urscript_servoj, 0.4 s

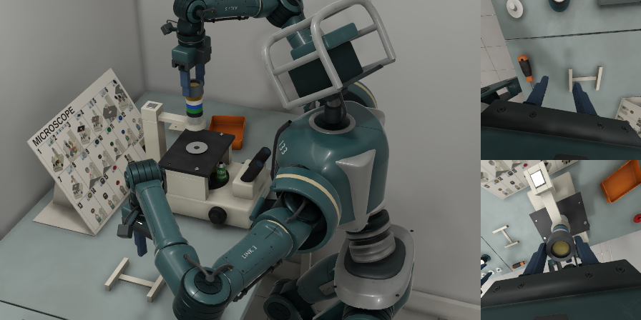R joints 135 29 -102 90 -52 101 -111, 411 -119 348, 1 0 -100, -16 -99 0, 54. L joints 117 78 -98 126 -75 101 122, 333 318 176, 1 0 -100, 95 -30 1, 48. Torso joints 292. Base. Camera -217 1270 1161, 28 -78 -56, -94 -33 -1
servoj([2.3585, 0.5108, -1.7731, 1.5650, -0.9043, 1.7698, -1.9310]) # right
rq_move(131) # right
servoj([2.0341, 1.3611, -1.7138, 2.2060, -1.3117, 1.7593, 2.1281]) # left
rq_move(143) # left
set_torso([0.292])
set_base([0.000, 0.000, 0.0000])

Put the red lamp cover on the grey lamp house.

servoj([2.3633, 0.5059, -1.7680, 1.5494, -0.8995, 1.7819, -1.9354]) # right
rq_move(110) # right
set_base([0.000, 0.000, 0.0001])
